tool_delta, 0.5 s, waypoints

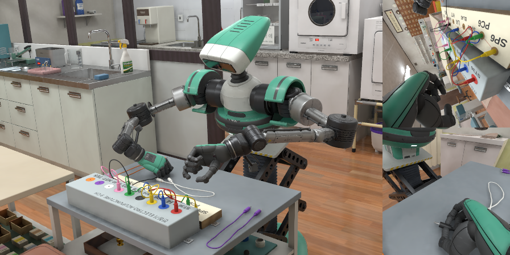R -146 676 1670, 20 84 50, 93 0 -37, 0, tips 18 36 106, 19 56 107, 6 43 66, -10 41 58, -21 40 53. L -27 502 1177, -59 43 -68, 75 -1 -66, 12, tips 17 -28 106, 17 -66 108, 6 -43 74, -10 -40 66, -22 -40 59. Base. Camera 676, -1 28 96, 100 5 0

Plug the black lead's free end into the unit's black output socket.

R516500474500500500500t500505497i501495497m500501498r499502497l500501498 L500500500500500500501t500500500i500501500m500500500r500500499l500500499 B500500500
